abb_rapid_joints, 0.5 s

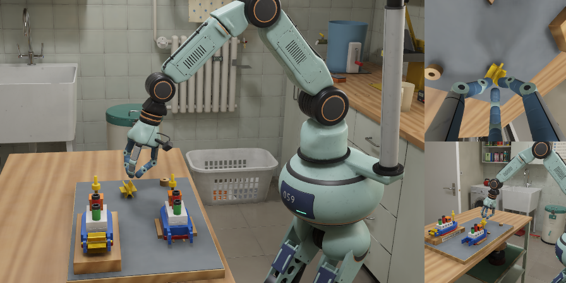R joints 16 26 100 4 28 -3, 545 -161 95, 29 -9 -95, 92 -26 31, 12, tips 0 -14 147, 12 7 146, -12 7 147. Torso joints 273. Base. Camera 1234 1145 676, -56 -76 -31, -81 58 3
MoveAbsJ [16.0,26.4,99.9,4.0,28.2,-3.0], vmax, fine, tool0;
g_MoveTo 11.7;
Set_thumb [0.0,-14.4,146.5];
Set_index [12.0,6.8,146.4];
Set_middle [-11.6,6.6,146.6];
Set_torso [273.5];
Set_base [0.0,0.0,0.0];

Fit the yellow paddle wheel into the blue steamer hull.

MoveAbsJ [15.7,28.1,99.5,3.4,26.4,-1.8], vmax, fine, tool0;
g_MoveTo 5.5;
Set_thumb [0.0,-9.5,146.5];
Set_index [8.1,4.8,146.4];
Set_middle [-7.6,4.6,146.6];
